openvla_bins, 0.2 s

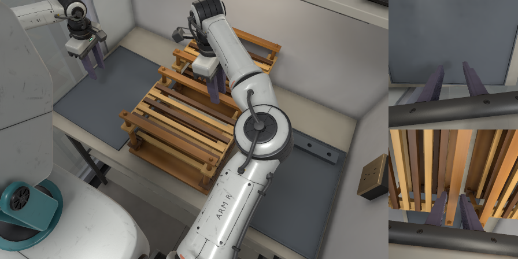R 70 -102 778, 16 55 82, 49 -76 41, 31. L -355 -216 982, -4 51 86, -37 79 -49, 45. Base. Camera 846, 4 -51 -86

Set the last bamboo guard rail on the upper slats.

128 128 129 127 129 128 69 128 128 128 128 128 128 89 128 128 128
